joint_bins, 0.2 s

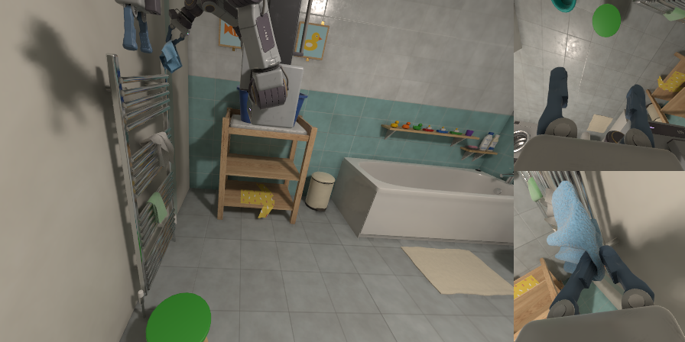R joints 167 23 46 88 68 -38 60, 433 -212 1373, 57 -3 -82, 82 -4 57, 2. L joints 162 8 -41 72 -77 -84 36, 353 369 1323, 0 0 -100, 0 -100 0, 72. Torso joints 578. Base. Camera 151 919 1303, -14 -90 -41, -99 9 12

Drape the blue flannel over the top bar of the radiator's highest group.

127 129 128 129 127 130 129 0 128 128 128 128 128 128 128 255 128 128 128 128
